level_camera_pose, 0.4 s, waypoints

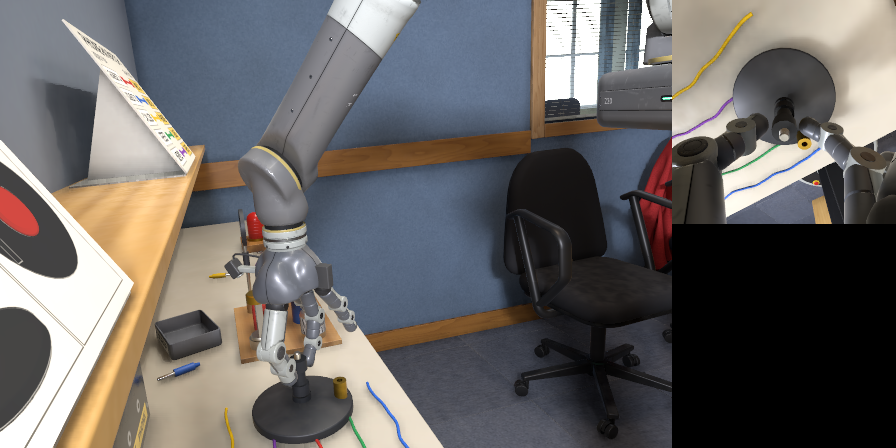R -83 347 624, 0 100 0, 44 0 90, 32, tips 0 -29 176, 30 119 161, 0 27 178, -30 118 162. Base. Camera 430, -2 23 97, 100 8 0
R479587406500600500544500590032t500500500i500500500m500500500r500500500 B500500500

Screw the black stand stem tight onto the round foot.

R479587406500600500458500591033t500499500i500505496m500501500r500506495
